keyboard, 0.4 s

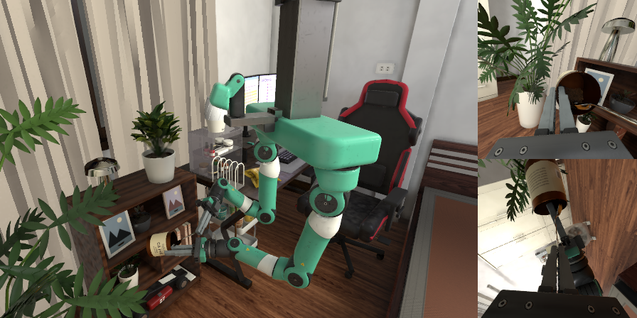R -144 627 823, -27 31 -91, 50 85 13, 2. L -251 670 762, -100 4 -3, -4 -25 97, 5. Base. Camera 1368, 0 37 93, 100 -1 0

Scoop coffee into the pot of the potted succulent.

R> a45 f14 s7 e4 l1 x2 L> f1 w1 x2
